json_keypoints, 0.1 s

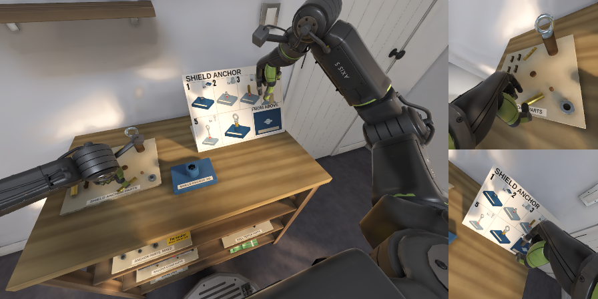R 512 -300 261, 0 0 -100, 100 0 0, 8, tips 15 30 124, 15 63 125, 6 44 75, -10 40 66, -21 39 60. L 501 190 43, 4 -4 -100, -81 -59 -1, 15, tips 17 -26 106, 17 -68 107, 6 -44 74, -10 -40 66, -21 -39 59. Base. Camera 99 -28 498, 66 -23 -71, -33 -94 0
{"right": {"points": [511.9, -299.9, 380.8, 497.4, -299.8, 260.8, 525.8, -299.8, 260.7], "thumb": [14.8, 29.9, 124.5], "index": [15.4, 62.8, 125.2], "middle": [6.3, 43.7, 74.5], "ring": [-10.0, 39.9, 66.4], "little": [-21.4, 39.4, 59.7]}, "left": {"points": [495.3, 195.9, 162.6, 486.6, 180.3, 42.6, 514.8, 200.7, 43.0], "thumb": [17.0, -25.9, 106.3], "index": [17.3, -67.9, 107.4], "middle": [6.2, -43.5, 74.3], "ring": [-10.0, -40.2, 66.0], "little": [-21.0, -39.0, 59.5]}, "base": [0.0, 0.0, 0.000]}

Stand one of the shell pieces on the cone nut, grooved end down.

{"right": {"points": [511.9, -299.9, 380.9, 497.5, -299.7, 260.9, 525.5, -299.7, 260.8], "thumb": [14.8, 30.2, 124.1], "index": [14.7, 62.7, 125.4], "middle": [6.2, 43.5, 73.9], "ring": [-10.1, 39.9, 66.5], "little": [-21.0, 39.4, 58.9]}, "left": {"points": [495.6, 196.6, 159.6, 487.0, 181.1, 39.6, 515.1, 201.4, 40.0], "thumb": [16.9, -25.1, 106.1], "index": [17.2, -67.3, 107.3], "middle": [6.2, -43.6, 73.6], "ring": [-10.2, -40.3, 65.8], "little": [-21.2, -39.3, 58.7]}}
